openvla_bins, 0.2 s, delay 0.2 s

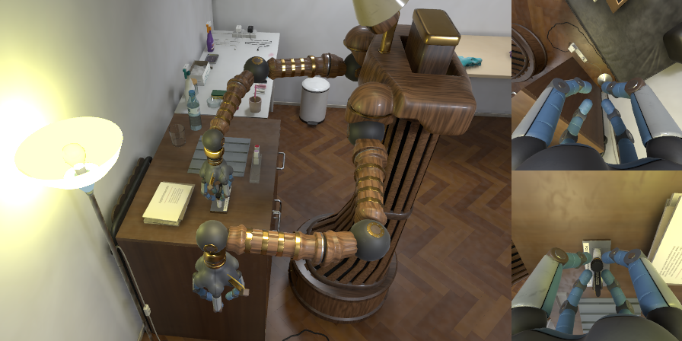R -155 97 1584, 0 74 67, -63 -52 58, 33, tips 0 -26 179, 26 0 179, 0 26 178, -27 0 179. L -108 376 1145, 1 74 67, 3 67 -74, 33, tips 0 26 179, 26 0 179, 0 -26 178, -27 0 179. Base. Camera 2062, 0 -74 -67

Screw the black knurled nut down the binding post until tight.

128 128 128 128 73 79 43 128 128 128 128 128 128 128 128 128 128 128 128 128 128 128 128 128 128 43 128 128 128 128 128 128 128 128 128 128 128 128 128 128 128
